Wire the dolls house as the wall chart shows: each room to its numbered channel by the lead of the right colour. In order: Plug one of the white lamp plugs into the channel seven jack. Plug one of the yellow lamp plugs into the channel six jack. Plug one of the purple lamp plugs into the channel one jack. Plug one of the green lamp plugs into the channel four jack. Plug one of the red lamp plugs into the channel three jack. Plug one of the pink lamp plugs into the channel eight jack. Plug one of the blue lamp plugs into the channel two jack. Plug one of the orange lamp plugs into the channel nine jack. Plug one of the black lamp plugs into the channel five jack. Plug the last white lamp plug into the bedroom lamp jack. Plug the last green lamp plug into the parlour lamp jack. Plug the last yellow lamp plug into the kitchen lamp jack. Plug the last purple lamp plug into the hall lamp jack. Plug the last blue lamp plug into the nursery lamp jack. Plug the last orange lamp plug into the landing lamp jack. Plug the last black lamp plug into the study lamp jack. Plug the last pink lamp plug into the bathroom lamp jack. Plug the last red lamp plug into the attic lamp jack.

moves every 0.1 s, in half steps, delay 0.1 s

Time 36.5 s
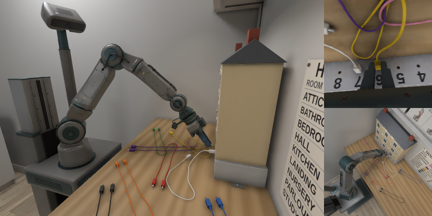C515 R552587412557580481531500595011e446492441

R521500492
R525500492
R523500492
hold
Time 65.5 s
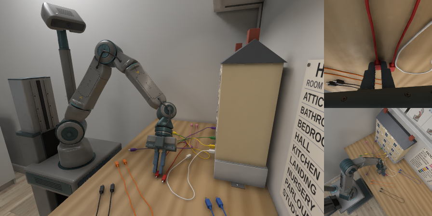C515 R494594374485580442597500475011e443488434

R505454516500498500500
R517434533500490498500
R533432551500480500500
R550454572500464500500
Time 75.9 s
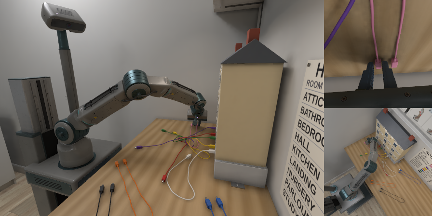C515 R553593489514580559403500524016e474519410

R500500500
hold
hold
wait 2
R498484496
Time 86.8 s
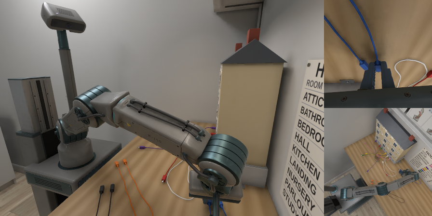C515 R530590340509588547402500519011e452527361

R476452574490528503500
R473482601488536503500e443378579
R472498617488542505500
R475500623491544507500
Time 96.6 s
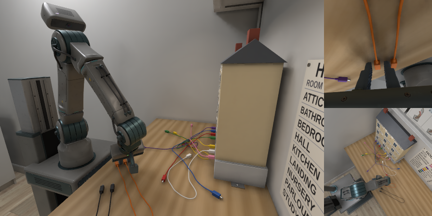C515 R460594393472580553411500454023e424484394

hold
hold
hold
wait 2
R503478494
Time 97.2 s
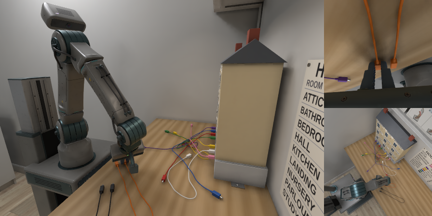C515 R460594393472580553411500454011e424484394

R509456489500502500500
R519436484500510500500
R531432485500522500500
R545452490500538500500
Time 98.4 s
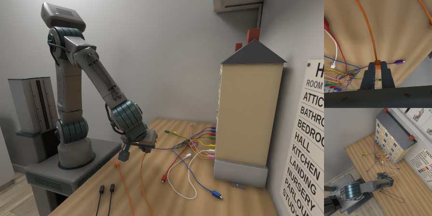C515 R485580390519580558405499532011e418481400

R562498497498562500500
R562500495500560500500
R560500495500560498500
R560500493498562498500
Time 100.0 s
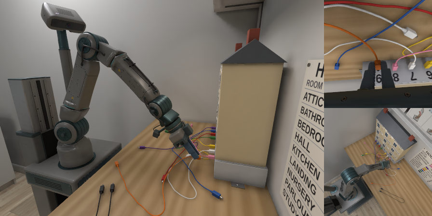C515 R533585384558580483529500596011e435484419

R513512493
R502504498
R498500500
hold
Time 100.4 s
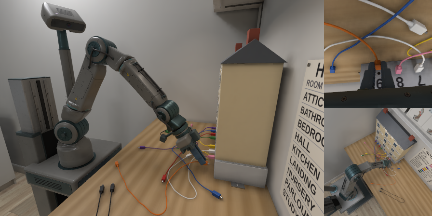C515 R537588382557580481532500595011e440486419

R504498498
R512492495
R517492492
R518496494
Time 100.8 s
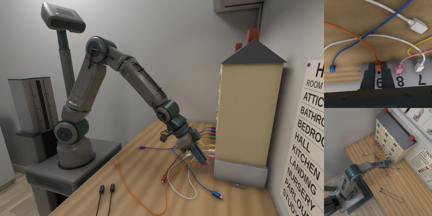C515 R538588382557580481531500595011e441487419

R517502492
R517502492
R520500494
R525502492
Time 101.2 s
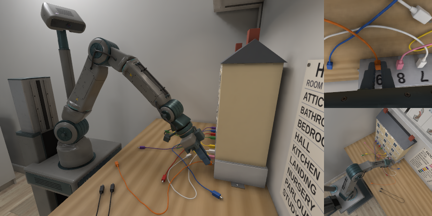C515 R541587381557580481531500595011e443488419

R527502492
hold
hold
R506500497
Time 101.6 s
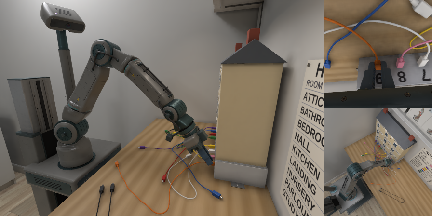C515 R543587380556581482531500595011e445489420

R498500500
R496500500
hold
hold
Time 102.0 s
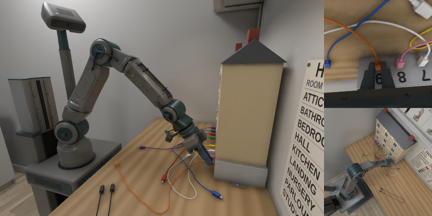C515 R543587380557580481531500595011e444489419

R498500500500500500512
hold
hold
hold
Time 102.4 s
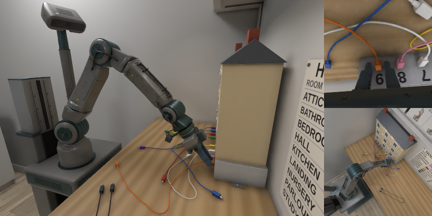C515 R543587380557580481531500595023e444489419

R492490503
R477474508
R449456516
R420448527
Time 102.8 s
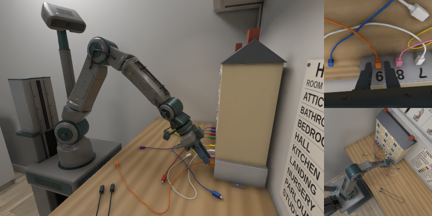C515 R540584381558580481531500595023e441487420

R396450529500494500500
R386458524500484502500
R400472507500474502500
R433488492500468502500
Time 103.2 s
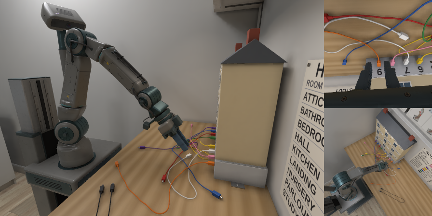C515 R519575386559580485525500597023e420478422

R460498481500464502500
R468500479500460502500
R458498474502450500500
R449500468502440498500
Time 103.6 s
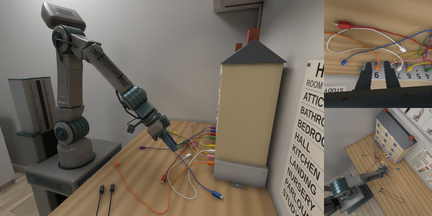C515 R509574383560580501498500600023e411476417

R445500463502436498500
R444500461500436500500
R441500463500436500500
R440502461500436500500
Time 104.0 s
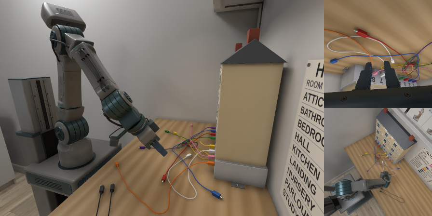C515 R498574376554580527455500590023e413477411

R438502461500436500500
R438502461500436500500
R438502461500436500500e538522455
R438502459500436500500
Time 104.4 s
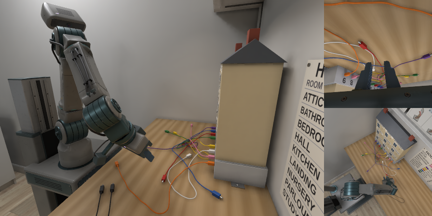C515 R485574368537580548421500561023e419481402

R438502459500436500500
R436502457500436500500
R436502457500436500500
R438504457500438500500
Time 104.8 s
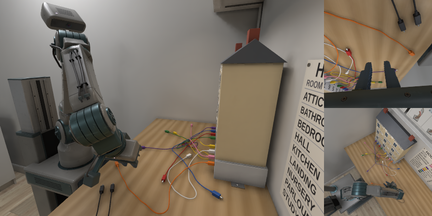C515 R472574359512580559402501520023e425485393

R444516461500444502500
R453530468500454502500
R472542480500472500500
R485544491500488500500
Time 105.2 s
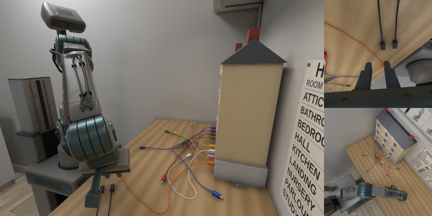C515 R461578352490580560401500483023e429490385

R496528498500496500500
R500510500
hold
hold
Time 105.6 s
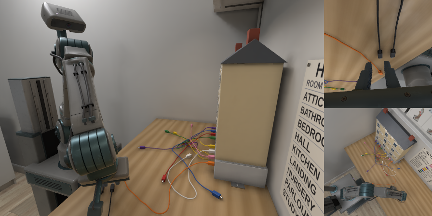C515 R460583351488580559402500480023e431492383

R497514508
R491528517498502500500
R488540525
R488540525500502500500
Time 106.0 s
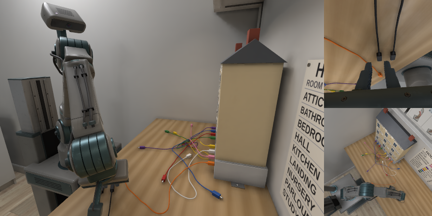C515 R459587353489580559402500481023e431492383

R492536523
R494526519e508502505
R497514512
hold
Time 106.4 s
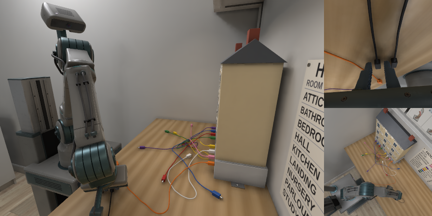C515 R458594358489580559402500481023e432492383

hold
R500500500500502500477
R500500500
R500500500500500500500
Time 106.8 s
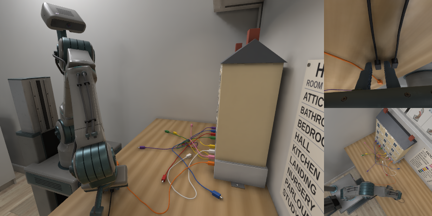C515 R458594358489580559402500482011e432492384

hold
R500500500
hold
hold
R501476494
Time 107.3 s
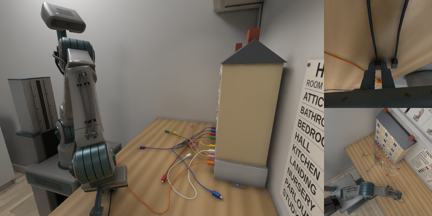C515 R458594358489580559402500482011e432492384

R503454492500502500500
R508434501496512500500
R514434521492524499500
R521454552490540499500
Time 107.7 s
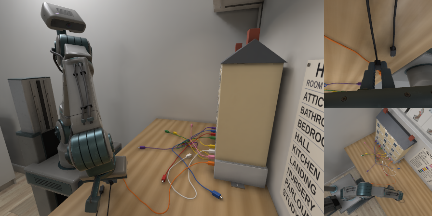C515 R459584357492581558401500487011e429489386

R525482578486552501500
R534498589486558503500
R540500591488560503500
R548502588490560503500
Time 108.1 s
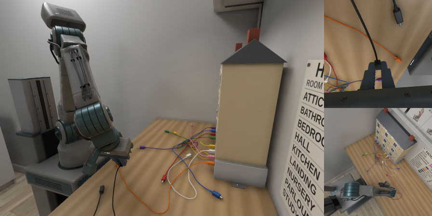C515 R465580373512586550403499524011e418481401

R554500588492562503500
R564500587494562503500
R571500582496562502500
R579500577498562502500
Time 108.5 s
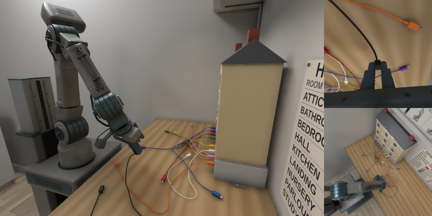C515 R477581391529589536422500563011e407476414

R587498575500564500500
R597498574502564498500
R602500569502562496500
R602500561501556494500
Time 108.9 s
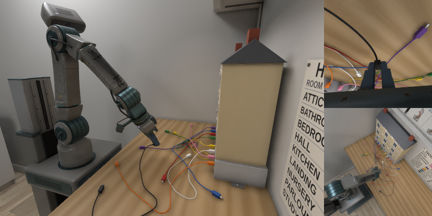C515 R495581406542589520457500590011e405475419

R597498552501550492500
R594498546501546492500
R594498542501544490500
R594498540501542490500
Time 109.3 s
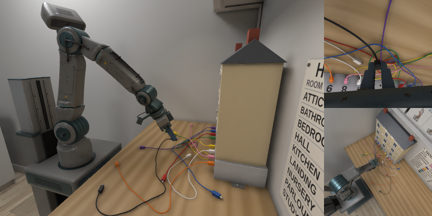C515 R515580417550586505491500600011e414477421

R595500536499542488500
R601504531497542488500
R603514525497538488500
R601528509497528492500
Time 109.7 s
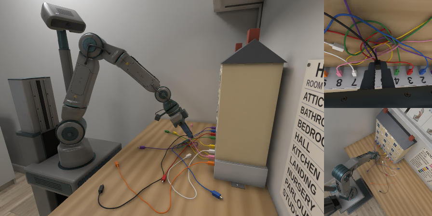C515 R535581424556582489520500598011e428481432

R586538497497518494500
R561538487
R535528489500504498500
hold
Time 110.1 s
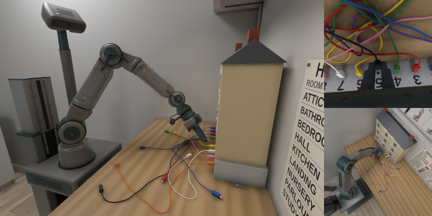C515 R550588425557580482531500595011e443491443

hold
hold
hold
hold
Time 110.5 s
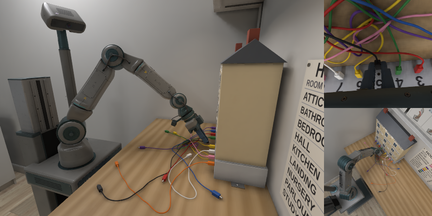C515 R551589424557580482531500595011e445492443

hold
hold
hold
hold
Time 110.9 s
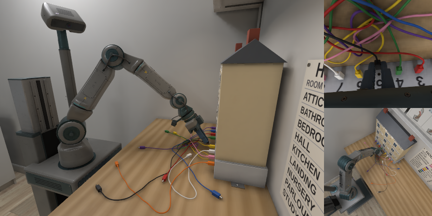C515 R551589424557580482531500595011e445492443

hold
hold
hold
R512494495
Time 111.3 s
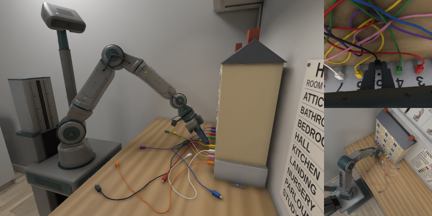C515 R551589424557580482531500595011e445492443

R521490492
R523492490
R520498494
R518500494
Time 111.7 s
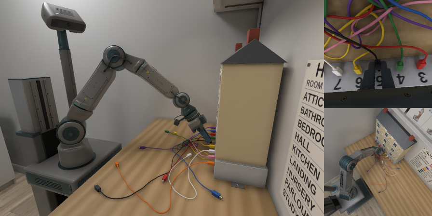C515 R555587422557580481531500595011e447493442

R518502494
R523500492
R527502492
hold
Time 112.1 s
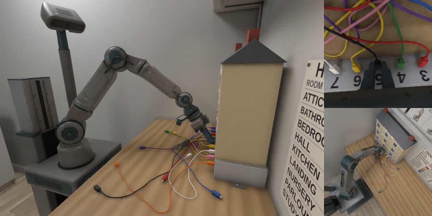C515 R557587422556581482531500595011e450494441

R516500495
hold
hold
hold
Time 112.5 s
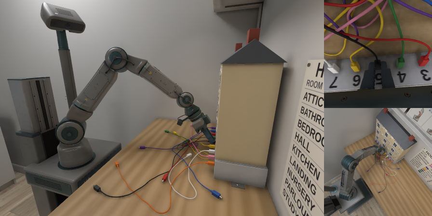C515 R558587422556581482531500595011e451495440

R506500499
R498500502
R496500502
hold
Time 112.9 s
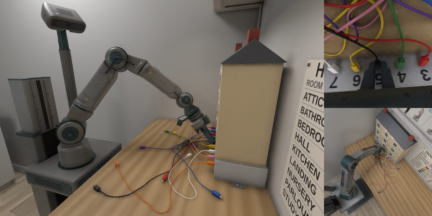C515 R558587422557580481531500595011e450494441

hold
R498500498500500500512
R498500500
hold
hold
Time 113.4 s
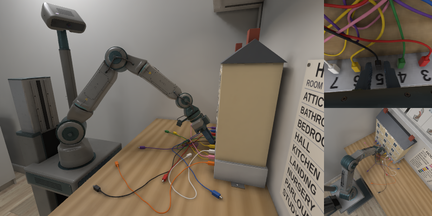C515 R558588421557580482531500595023e450494441

R498496500
R484482503
R465464511
R434452522
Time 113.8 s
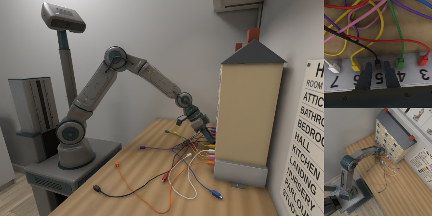C515 R557586422557580482531500595023e448493441

R408448528498498500500e407450518
R395454519498488500500
R400464505500478500500
R432480480502470502500
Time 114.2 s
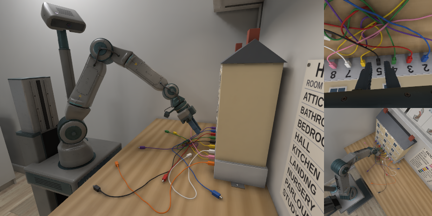C515 R540576427558580483528500596023e431484442

R467494469500466502500e468482431
R489500463500466502500e489492439
R491500463500464500500e493496442
R488498459500464500500e493498444
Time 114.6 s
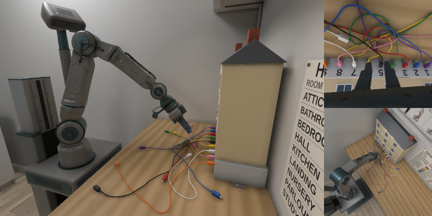C515 R531574422560580496506500600023e422479429

R488500459500462500500e498500452
R488500459500460500500
R486500449500452500500
R481502437500444500500
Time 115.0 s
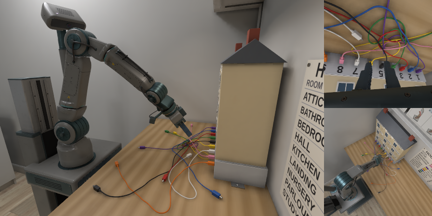C515 R528574414559580512480500598023e421479419

R481514437502442498500
R481528445502450498500
R489542465500468500500
R495544484500484500500
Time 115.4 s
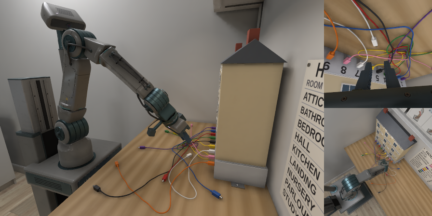C515 R524577402551580533445500584023e426481408

R498532496500494500500
R498514498
hold
hold
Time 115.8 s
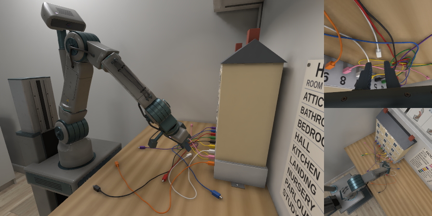C515 R523583399548580537439500580023e430484404

R504512504500498500500
R507528507
R511540513500498500500
R513542515498496500500
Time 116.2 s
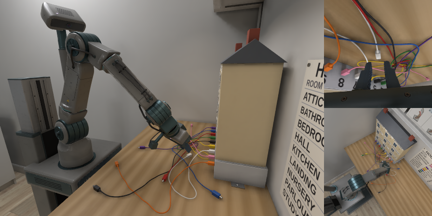C515 R524586400548580537439500579023e432485403

R513534515
R511524511
R506512505
hold
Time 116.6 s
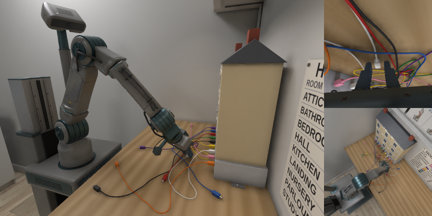C515 R527593403547580538437500578023e437487401

hold
R500500500500500500477
hold
R500500500
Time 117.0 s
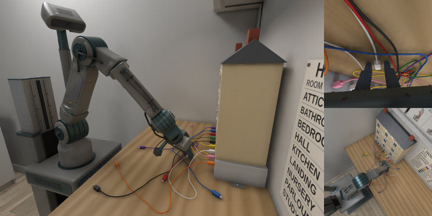C515 R527594403547580537437500578018e437488400

hold
hold
hold
R496478496
R491454491500502500500
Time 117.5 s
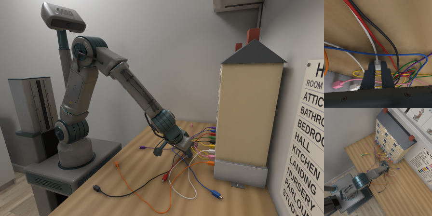C515 R527594403547580537437500578011e437488400

R487428485500508500500
R488414483500516500500
R494410478500530500500
R500414476500544500500
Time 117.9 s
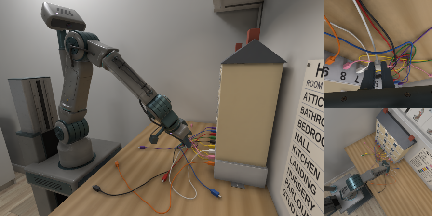C515 R525578400550580534444500583011e429483405

R506418475500554502500
R506418473500558502500
R506418473500560500500
R506418473500560500500
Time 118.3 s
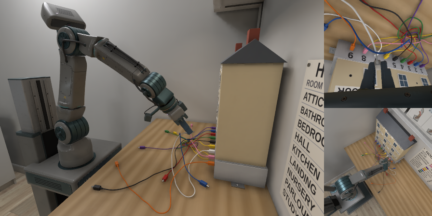C515 R525561395558580513478500598011e418478414

R506420473500560500500
R510422473500558500500
R531436469500548500500
R555454465500536502500
